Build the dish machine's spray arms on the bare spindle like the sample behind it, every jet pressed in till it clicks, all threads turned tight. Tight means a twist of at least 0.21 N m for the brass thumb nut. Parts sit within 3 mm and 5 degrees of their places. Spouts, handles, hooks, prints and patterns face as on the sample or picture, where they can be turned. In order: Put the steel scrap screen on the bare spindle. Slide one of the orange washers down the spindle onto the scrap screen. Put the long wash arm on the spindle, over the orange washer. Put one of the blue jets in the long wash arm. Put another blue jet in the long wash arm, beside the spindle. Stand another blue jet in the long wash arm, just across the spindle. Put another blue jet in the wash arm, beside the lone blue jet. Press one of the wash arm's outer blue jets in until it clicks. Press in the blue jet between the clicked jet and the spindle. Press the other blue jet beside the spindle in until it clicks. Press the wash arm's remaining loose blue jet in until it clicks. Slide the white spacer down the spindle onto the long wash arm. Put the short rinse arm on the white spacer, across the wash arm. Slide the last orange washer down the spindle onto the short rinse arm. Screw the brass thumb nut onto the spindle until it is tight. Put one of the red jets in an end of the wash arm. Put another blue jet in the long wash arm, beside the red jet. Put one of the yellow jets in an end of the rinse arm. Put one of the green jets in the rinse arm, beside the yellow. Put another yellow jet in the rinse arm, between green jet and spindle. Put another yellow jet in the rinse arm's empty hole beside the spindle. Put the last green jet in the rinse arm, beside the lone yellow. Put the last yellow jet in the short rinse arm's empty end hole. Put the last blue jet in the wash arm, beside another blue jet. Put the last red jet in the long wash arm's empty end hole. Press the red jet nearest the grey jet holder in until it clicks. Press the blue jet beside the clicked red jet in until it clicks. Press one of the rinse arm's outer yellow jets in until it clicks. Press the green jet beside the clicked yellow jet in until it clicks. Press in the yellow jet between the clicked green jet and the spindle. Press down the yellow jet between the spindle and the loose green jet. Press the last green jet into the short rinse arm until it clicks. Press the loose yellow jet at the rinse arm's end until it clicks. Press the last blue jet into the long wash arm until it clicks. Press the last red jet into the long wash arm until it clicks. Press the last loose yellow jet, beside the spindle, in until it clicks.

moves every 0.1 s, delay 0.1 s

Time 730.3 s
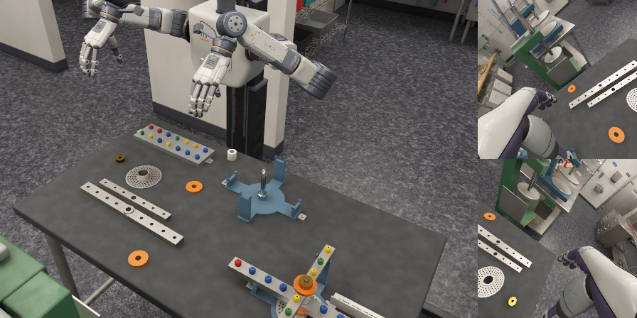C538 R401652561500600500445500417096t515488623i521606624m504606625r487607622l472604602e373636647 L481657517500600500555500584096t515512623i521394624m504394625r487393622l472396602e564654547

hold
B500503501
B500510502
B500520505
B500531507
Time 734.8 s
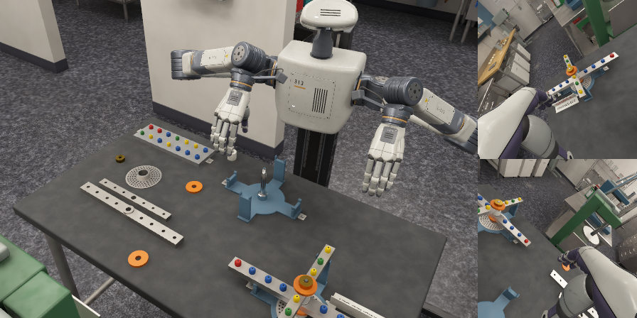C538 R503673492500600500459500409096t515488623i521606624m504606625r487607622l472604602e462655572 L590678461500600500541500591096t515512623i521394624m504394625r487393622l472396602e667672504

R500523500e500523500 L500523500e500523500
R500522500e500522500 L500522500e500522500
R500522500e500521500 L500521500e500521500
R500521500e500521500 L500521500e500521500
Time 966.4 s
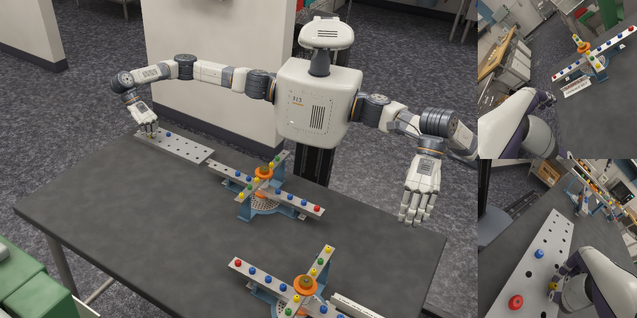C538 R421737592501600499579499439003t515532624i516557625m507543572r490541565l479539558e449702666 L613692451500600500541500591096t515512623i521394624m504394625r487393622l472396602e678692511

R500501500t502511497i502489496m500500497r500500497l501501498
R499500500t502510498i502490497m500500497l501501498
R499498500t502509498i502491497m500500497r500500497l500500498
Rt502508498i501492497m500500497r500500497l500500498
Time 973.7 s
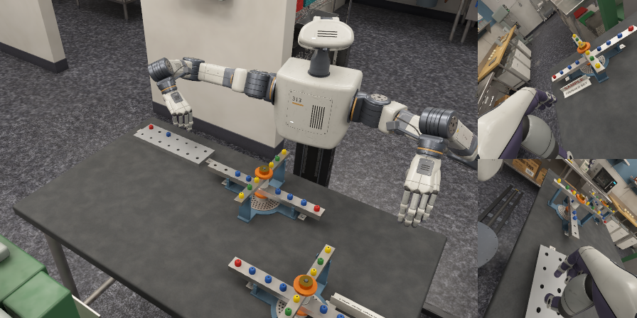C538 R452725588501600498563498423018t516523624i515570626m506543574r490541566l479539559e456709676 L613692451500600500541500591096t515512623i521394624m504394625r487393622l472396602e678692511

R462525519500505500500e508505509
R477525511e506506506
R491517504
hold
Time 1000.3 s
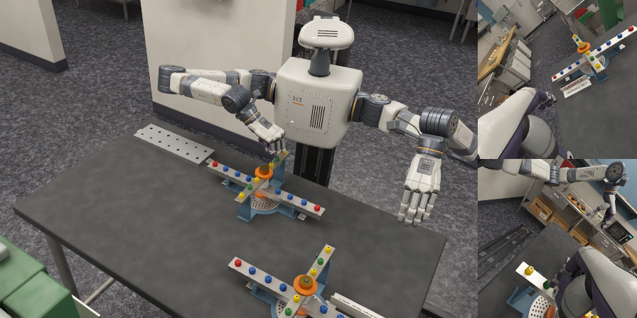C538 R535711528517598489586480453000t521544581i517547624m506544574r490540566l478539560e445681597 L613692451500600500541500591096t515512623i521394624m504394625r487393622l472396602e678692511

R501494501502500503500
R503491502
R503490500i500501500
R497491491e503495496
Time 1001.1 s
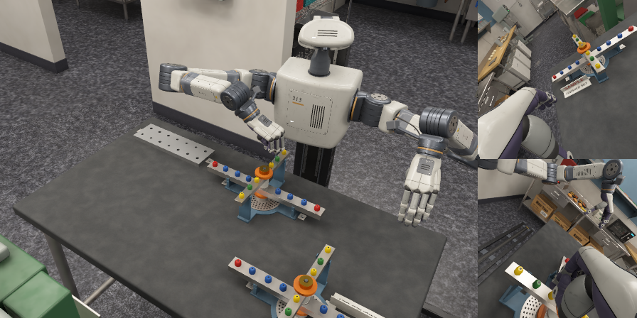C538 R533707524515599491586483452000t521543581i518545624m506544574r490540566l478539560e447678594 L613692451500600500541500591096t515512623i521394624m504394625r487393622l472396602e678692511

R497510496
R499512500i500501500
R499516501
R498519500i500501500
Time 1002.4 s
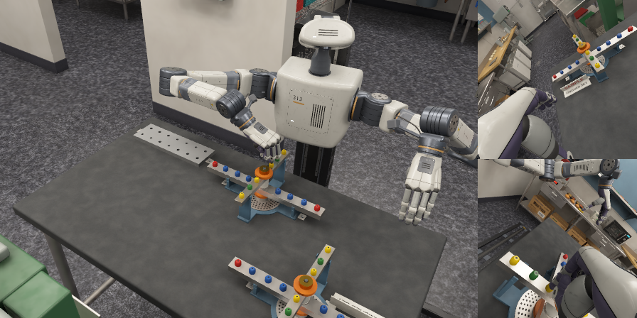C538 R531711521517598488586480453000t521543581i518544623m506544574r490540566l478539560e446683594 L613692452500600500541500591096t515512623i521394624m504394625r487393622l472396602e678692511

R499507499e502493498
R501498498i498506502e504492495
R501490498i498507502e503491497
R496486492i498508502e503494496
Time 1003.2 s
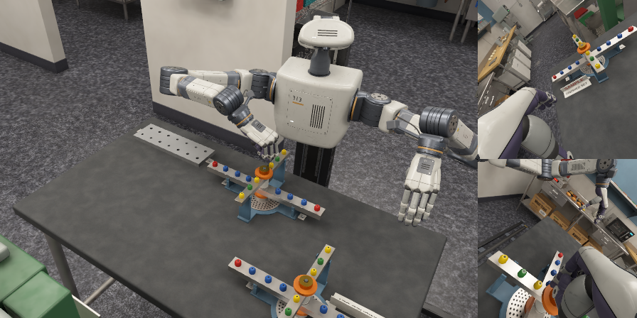C538 R527706515515599491586483453000t521544581i517548624m506544574r490540566l478539560e448680590 L613692451500600500541500591096t515512623i521394624m504394625r487393622l472396602e678692511

R480509467e507506485
R488510481i500499500e504505491
R494509491e501504497
R498510497i500499500
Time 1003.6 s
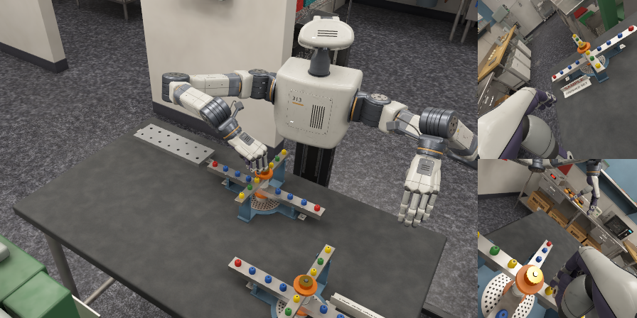C538 R519709503515599492586483453000t521544581i517548625m506544574r490540566l478539560e450683584 L613692451500600500541500591096t515512623i521394624m504394625r487393622l472396602e678692511

R499516499
R498520500i500501500
R497526500
R496530499
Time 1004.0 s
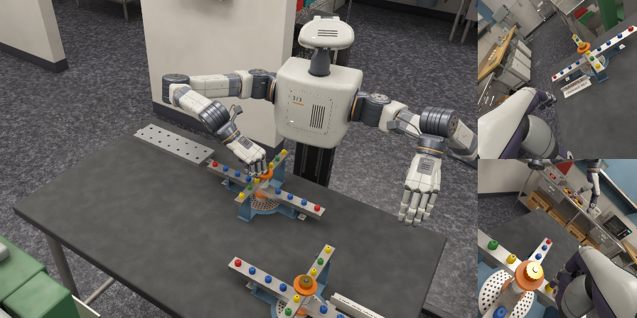C538 R519711502515598490586482453000t521544581i517547624m506544574r490540566l478539560e450684584 L613692452500600500541500591096t515512623i521394624m504394625r487393622l472396602e678692511

R495533498
R495534498
R495535498
hold
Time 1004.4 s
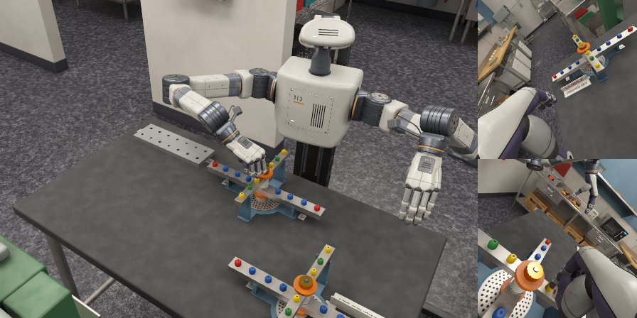C538 R519711502517598488586479453000t521543581i518546624m506544574r490540566l478539560e449686585 L613692452500600500541500591096t515512623i521394624m504394625r487393622l472396602e678692511

hold
hold
R497519499e501500498
R499504499e502492499
R500495499i499503501
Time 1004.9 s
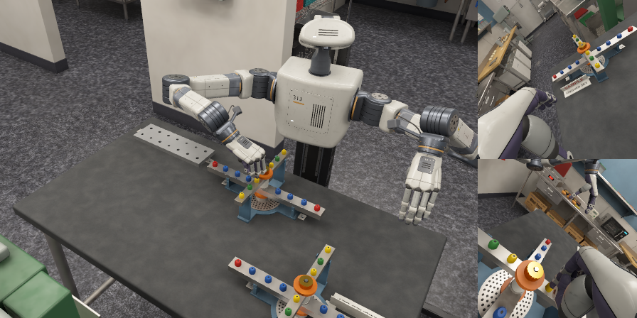C538 R518711502516598489586481453000t521543581i517547624m506544574r490540566l478539560e449686585 L613692452500600500541500591096t515512623i521394624m504394625r487393622l472396602e678692511

R499488498i499504501
R495485492i499504501
R491487484i500502501
R488499478
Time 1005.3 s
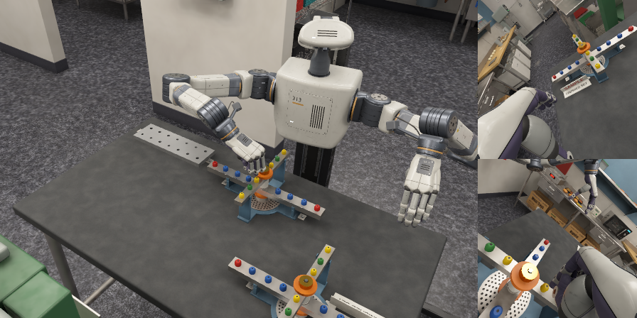C538 R517707500515599491586483453000t521544581i517547624m506544574r490540566l478539560e451683584 L613692451500600500541500591096t515512623i521394624m504394625r487393622l472396602e678692511

R488509478
R492512487i499500500
R496509495i500499500
R499512500e499503500
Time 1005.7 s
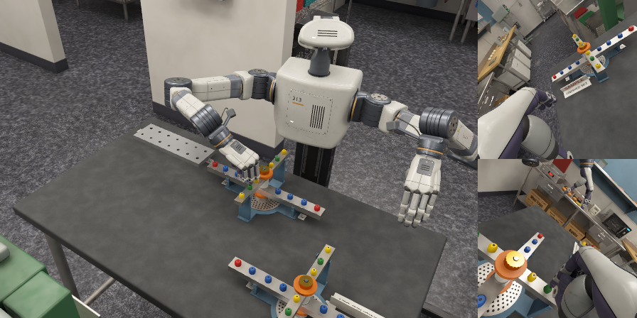C538 R513710493515599492586483453000t521544581i517549625m506544574r490540566l478539560e453684579 L612692451500600500541500591096t515512623i521394624m504394625r487393622l472396602e678692511

R498517499e498506501
R497522499e497508502
R496529498e497511502
R495533498
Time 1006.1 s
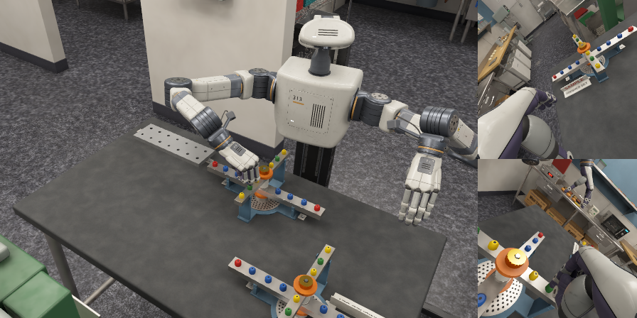C538 R513711494516598489586481453000t521544581i517547624m506544574r490540566l478539560e452685580 L613692452500600500541500591096t515512623i521394624m504394625r487393622l472396602e678691511

R494536497i499502501
R494537497
hold
Ri499503501
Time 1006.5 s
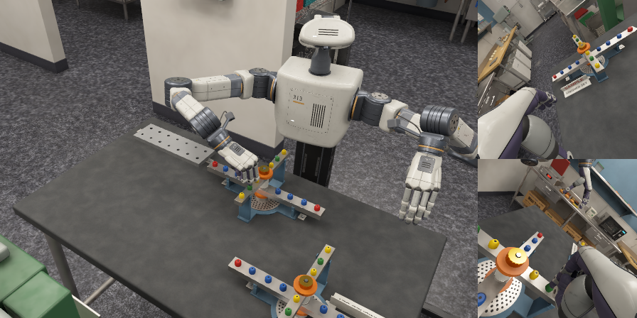C538 R513711494517598488586479453000t521544581i517547624m506544574r490540566l478539560e452686580 L613691452500600500541500591096t515512623i521394624m504394625r487393622l472396602e678692511

R497504495501500500500
hold
Ri499503501
Ri500502501
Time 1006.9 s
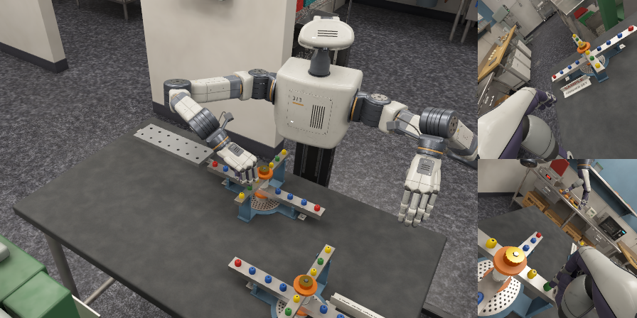C538 R512712492518598488586479453000t521544581i517548625m506544574r490540566l478539560e452687580 L612692451500600500541500591096t515512623i521394624m504394625r487393622l472396602e678692511

R500503501
R500503500 L500501500
R500500499502500501500i500499500
R501496500503500503500
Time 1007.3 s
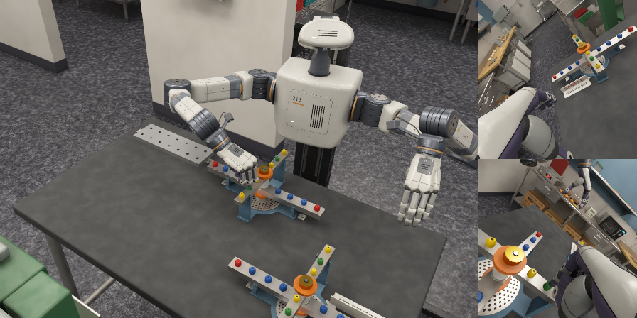C538 R512712492517598488586479453000t521544581i517549625m506544574r490540566l478539560e452687580 L613692451500600500541500591096t515512623i521394624m504394625r487393622l472396602e678692511

R501492501503500503500
R501489501e503489499
R495489493i500501500e505492495
R489491483i500501500e509495489
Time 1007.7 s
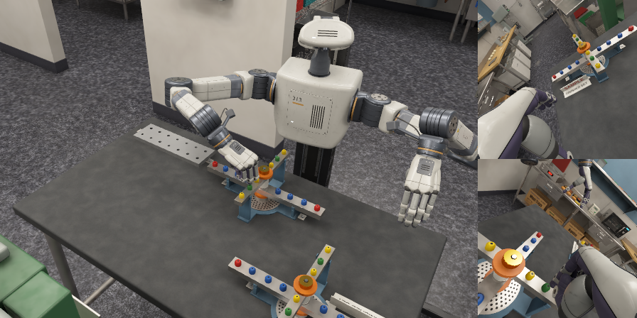C538 R513709493515599491586483452000t521544581i517548624m506544574r490540566l478539560e453684579 L613692451500600500541500591096t515512623i521394624m504394625r487393622l472396602e678692511

R485500476i500501500e511502484
R485508476e510505485
R490511485i500502501e506505490
R496510493i500502501
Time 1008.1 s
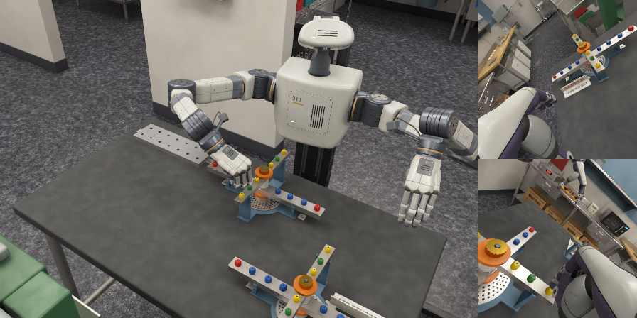C538 R507709485515599492586483452000t521544581i518546624m506544574r490540566l478539560e456684574 L613692451500600500541500591096t515512623i521394624m504394625r487393622l472396602e678692511

R499513499
R498517499
R496523499i499501500
R495531498
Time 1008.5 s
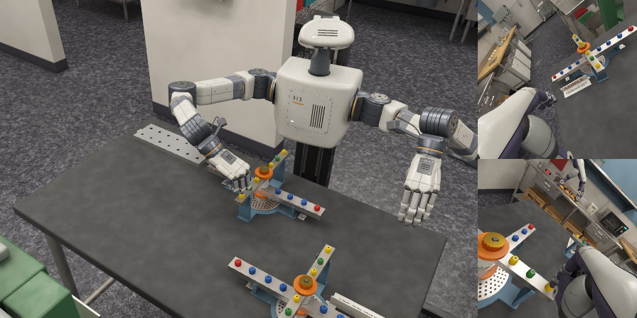C538 R507711484515598490586482452000t521544581i518547624m506544574r490540566l478539560e457686573 L613692452500600500541500591096t515512623i521394624m504394625r487393622l472396602e678692511

R494535497
R493538496
hold
R497504495501500500500
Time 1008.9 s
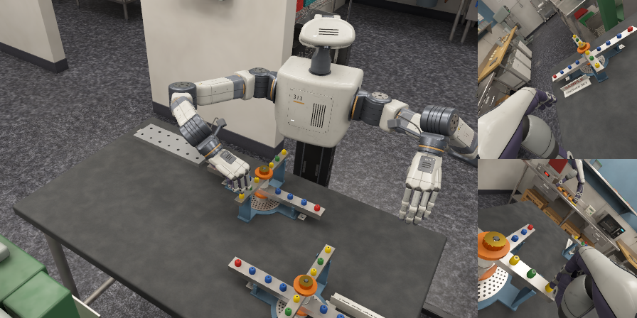C538 R507711484517598488586479453000t521544581i518546624m506544574r490540566l478539560e456688574 L614692453500600500541500591096t515512623i521394624m504394625r487393622l472396602e678692511

Ri499503501
Ri499503501
Ri499503501
Ri499503501
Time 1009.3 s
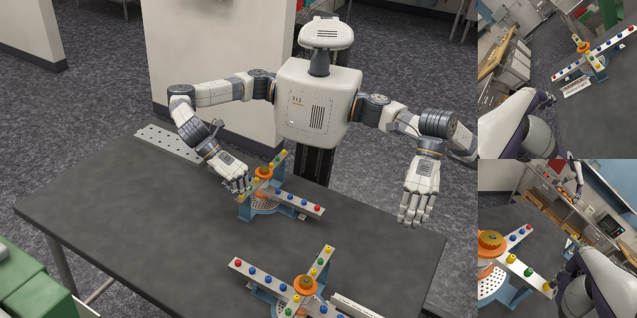C538 R506711483518598489586479453000t521544581i517546624m506544574r490540566l478539560e456688573 L612692451500600500541500591096t515512623i521394624m504394625r487393622l472396602e678692511

Ri499503501
hold
R500502499502500502500
R500499499503500503500
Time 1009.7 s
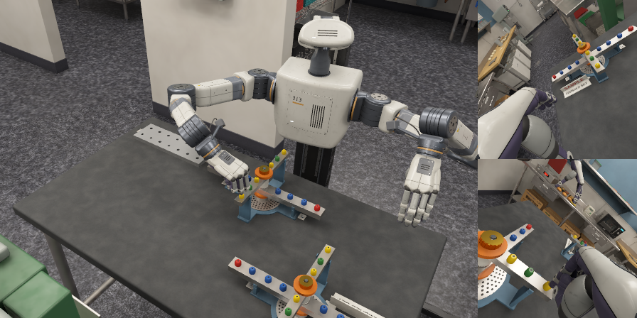C538 R506711483517598489586479453000t521544581i517547624m506544574r490540566l478539560e456688573 L613692451500600500541500591096t515512623i521394624m504394625r487393622l472396602e678692511

R501495500503500503500i499503501e504489498
R503492503
R513489506i500499500
R526489508
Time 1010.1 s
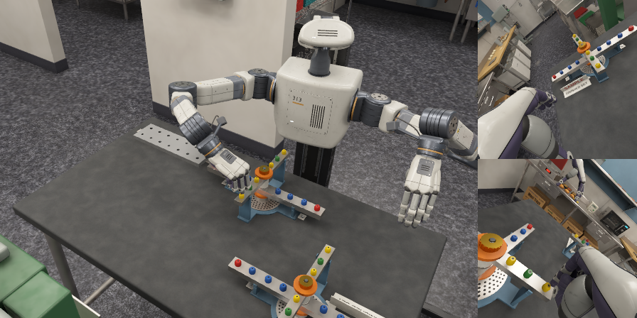C538 R507709484514599492586483452000t521544581i517550625m506544574r490540566l478539560e457685573 L613692451500600500541500591096t515512623i521394624m504394625r487393622l472396602e678692511

R542494508
R554503509i500499500e508494492
R560511511e510494490
R560514511e511494490
